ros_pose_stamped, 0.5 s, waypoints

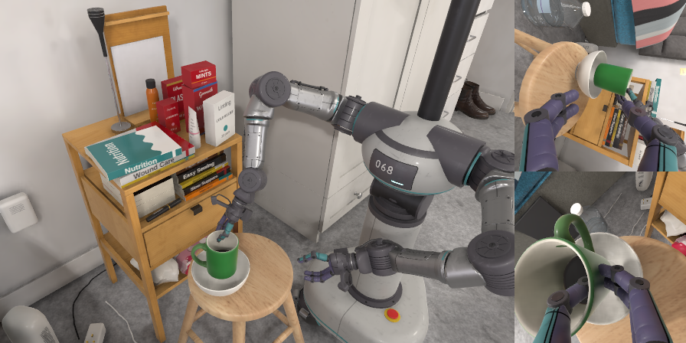R 427 -258 586, 60 -7 -79, -49 -82 -30, 0, tips 0 -4 95, 8 3 95, -8 6 97. L 355 -39 600, 56 -74 -37, 23 -30 93, 40, tips 0 26 96, 8 -25 97, -8 -25 97. Camera 836 271 1270, -58 -57 -58, -71 70 2
right_pose: {position: {x: 0.4273, y: -0.2576, z: 0.5857}, orientation: {x: -0.900, y: 0.297, z: -0.314, w: 0.063}}
right_gripper: {position: 0.0000}
right_thumb: {thumb_x: 0.0000, thumb_y: -0.0040, thumb_z: 0.0950}
right_index: {index_x: 0.0076, index_y: 0.0026, index_z: 0.0953}
right_middle: {middle_x: -0.0076, middle_y: 0.0057, middle_z: 0.0970}
left_pose: {position: {x: 0.3550, y: -0.0385, z: 0.6000}, orientation: {x: 0.785, y: 0.266, z: 0.178, w: 0.531}}
left_gripper: {position: 0.0398}
left_thumb: {thumb_x: 0.0000, thumb_y: 0.0261, thumb_z: 0.0959}
left_index: {index_x: 0.0076, index_y: -0.0250, index_z: 0.0969}
left_middle: {middle_x: -0.0076, middle_y: -0.0250, middle_z: 0.0969}

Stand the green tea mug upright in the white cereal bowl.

right_pose: {position: {x: 0.4264, y: -0.2576, z: 0.5421}, orientation: {x: -0.898, y: 0.291, z: -0.326, w: 0.055}}
right_thumb: {thumb_x: 0.0000, thumb_y: 0.0257, thumb_z: 0.0630}
right_index: {index_x: 0.0076, index_y: -0.0214, index_z: 0.0773}
right_middle: {middle_x: -0.0076, middle_y: -0.0253, middle_z: 0.0720}
left_pose: {position: {x: 0.3549, y: -0.0384, z: 0.6001}, orientation: {x: 0.785, y: 0.265, z: 0.178, w: 0.531}}
left_gripper: {position: 0.0406}
left_thumb: {thumb_x: 0.0000, thumb_y: 0.0265, thumb_z: 0.0960}
left_index: {index_x: 0.0076, index_y: -0.0253, index_z: 0.0969}
left_middle: {middle_x: -0.0076, middle_y: -0.0253, middle_z: 0.0969}
